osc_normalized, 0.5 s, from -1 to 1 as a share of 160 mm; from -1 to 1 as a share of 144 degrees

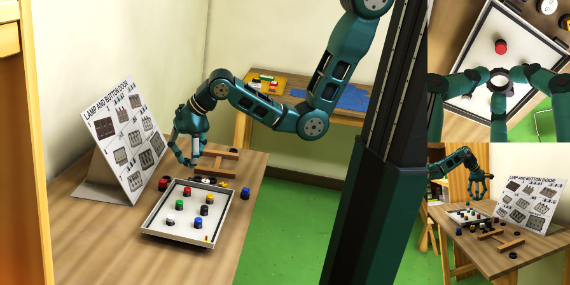R 470 -70 150, -1 0 -100, -92 40 1, 26, tips 0 -20 152, 19 11 152, -19 11 152. Base. Camera 682 971 696, -24 -88 -42, -97 22 9

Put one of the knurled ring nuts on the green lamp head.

[0.156, 0.325, -0.354, -0.004, -0.001, 0.073, 0.85, 0.000, 0.000, 0.000, 0.000, 0.000, 0.000, 0.000, 0.000, 0.000, 0.000, 0.000, 0.000]
